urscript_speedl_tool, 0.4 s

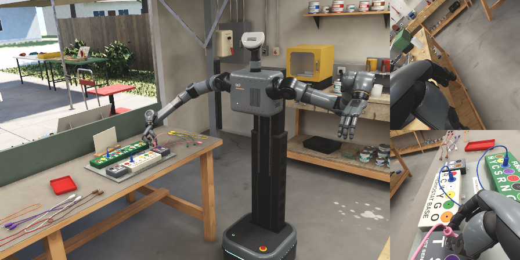R -311 801 2054, 53 69 -50, -79 18 -59, 1, tips 15 34 123, 24 58 125, 6 45 64, -14 43 56. L 615 520 1369, 0 100 0, 67 0 74, 96, tips 17 13 122, 29 -106 123, 6 -107 125, -18 -107 121. Base. Camera 879, -2 33 94, 100 6 0

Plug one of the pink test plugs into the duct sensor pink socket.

speedl(in_tool([-0.008, 0.002, 0.009, 0.00, 0.00, 0.00]), a=5) # right
rq_move(255) # right
set_thumb([0.000, 0.000, 0.000]) # right
set_index([0.000, 0.000, 0.000]) # right
set_middle([0.000, 0.000, 0.000]) # right
set_ring([0.000, 0.000, 0.000]) # right
speedl(in_tool([0.000, 0.000, 0.000, 0.00, 0.00, 0.00]), a=5) # left
rq_move(0) # left
set_thumb([0.000, 0.000, 0.000]) # left
set_index([0.000, 0.000, 0.000]) # left
set_middle([0.000, 0.000, 0.000]) # left
set_ring([0.000, 0.000, 0.000]) # left
set_base([0.000, 0.000, 0.000])
